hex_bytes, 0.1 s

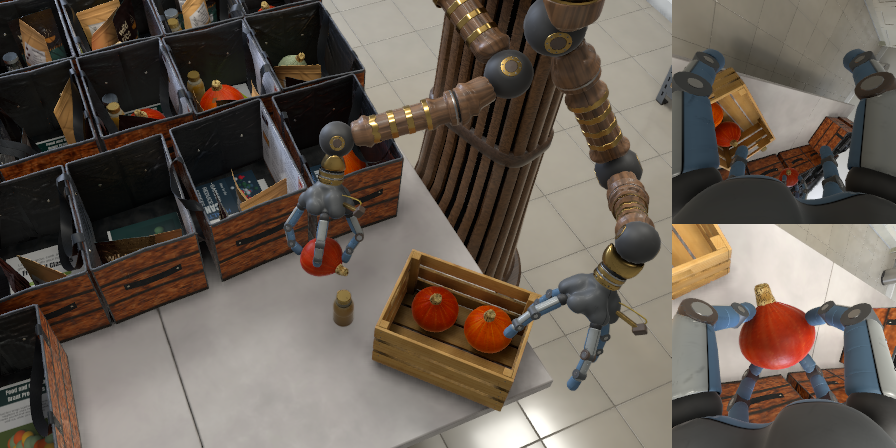R -34 1450 1040, -15 84 -53, -99 -10 12, 93, tips 0 -65 178, 53 0 177, 0 48 176, -60 2 178. L 465 1378 752, -44 84 -32, 14 -29 -95, 195, tips 0 110 179, 110 0 179, 0 -110 179, -110 0 179. Camera 1793, 0 79 61, 100 -1 0

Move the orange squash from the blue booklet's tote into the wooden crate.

8206DE85883D7F48B69A9800800800800800800800800800800800800800800800800800800000800800800800800800800800800800800800
